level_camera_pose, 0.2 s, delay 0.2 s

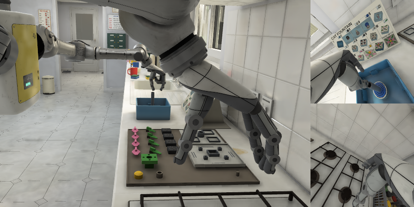R 104 177 378, 0 100 0, 100 0 -5, 104, tips 9 -10 133, 25 112 135, 6 113 135, -11 113 131. L 24 317 1557, -1 100 0, -97 -1 -26, 16, tips 15 -27 135, 17 -72 136, 7 -47 80, -11 -43 71. Base. Camera 479, 1 25 97, 100 -3 0
R526544345500600500600500495104t500500500i500500500m500500500r500500500 L506579639499600500403499474016t500500500i500500500m500500500r500500500 B500500500

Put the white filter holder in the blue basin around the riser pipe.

R526544344500600500600500495104 L506577639500600500403500474013t500498500i499501500
